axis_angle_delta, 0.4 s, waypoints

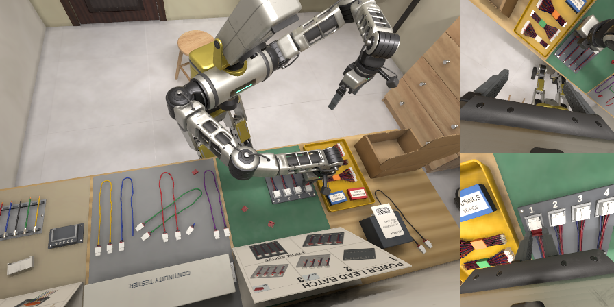R 491 62 33, -1 0 -100, -42 -91 0, 21. L 367 226 305, 0 0 -100, 0 -100 0, 110. Base. Camera 543 -455 914, -33 34 -88, 61 79 8

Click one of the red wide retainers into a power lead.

right position: 1.5 -0.7 -0.2; rotation: -0.65 -0.72 -0.23 1.3; gripper: 0.0
left position: 0.0 0.0 0.0
base: 0.0 0.0 0.0
